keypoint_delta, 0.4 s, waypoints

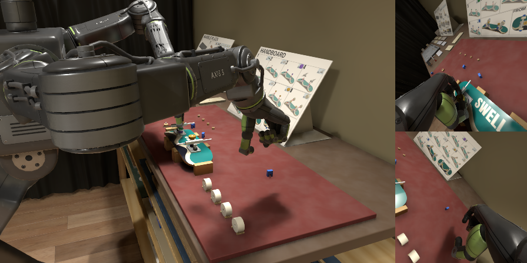R 129 294 636, -1 100 0, 77 0 64, 22, tips 17 21 107, 17 72 108, 7 43 74, -10 40 66, -22 39 60. L -57 347 947, 0 100 0, -1 0 -100, 6, tips 18 -32 106, 18 -61 108, 6 -44 69, -10 -40 61, -21 -40 55. Base. Camera 425, 0 36 93, 100 1 0

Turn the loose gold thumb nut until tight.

R499500501505499503498499497t500500500i500500500m500500499r500500499l500500500 L501500502483500513513500487t500494498i500507497m500500495r500499497l500499497 B500500500
